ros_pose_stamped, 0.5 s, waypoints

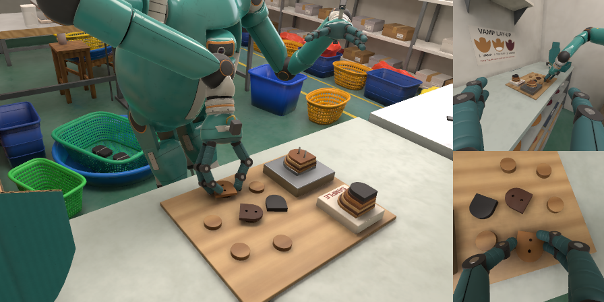R 443 -388 31, 38 -32 -86, -49 -87 11, 36, tips 0 -27 145, 12 20 145, -12 31 147. L 435 124 233, 33 -94 -7, -94 -33 -4, 126, tips 0 75 145, 12 -74 147, -12 -74 147. Base. Camera 781 -884 482, -48 70 -52, 81 59 5
right_pose: {position: {x: 0.4435, y: -0.3876, z: 0.0311}, orientation: {x: 0.938, y: -0.231, z: 0.233, w: 0.115}}
right_gripper: {position: 0.0355}
right_thumb: {thumb_x: 0.0000, thumb_y: -0.0270, thumb_z: 0.1451}
right_index: {index_x: 0.0115, index_y: 0.0204, index_z: 0.1451}
right_middle: {middle_x: -0.0115, middle_y: 0.0308, middle_z: 0.1469}
left_pose: {position: {x: 0.4346, y: 0.1239, z: 0.2327}, orientation: {x: 0.588, y: -0.436, z: 0.564, w: 0.383}}
left_gripper: {position: 0.1261}
left_thumb: {thumb_x: 0.0000, thumb_y: 0.0751, thumb_z: 0.1454}
left_index: {index_x: 0.0115, index_y: -0.0741, index_z: 0.1465}
left_middle: {middle_x: -0.0115, middle_y: -0.0741, middle_z: 0.1465}
base: {forward: 0.0000, left: 0.0000, turn_left: 0.000}

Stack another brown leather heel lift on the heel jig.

right_pose: {position: {x: 0.4462, y: -0.3819, z: 0.0483}, orientation: {x: 0.938, y: -0.231, z: 0.233, w: 0.115}}
right_gripper: {position: 0.0338}
right_thumb: {thumb_x: 0.0000, thumb_y: -0.0260, thumb_z: 0.1451}
right_index: {index_x: 0.0115, index_y: 0.0197, index_z: 0.1448}
right_middle: {middle_x: -0.0115, middle_y: 0.0306, middle_z: 0.1460}
base: {forward: -0.0007, left: -0.0005, turn_left: 0.000}
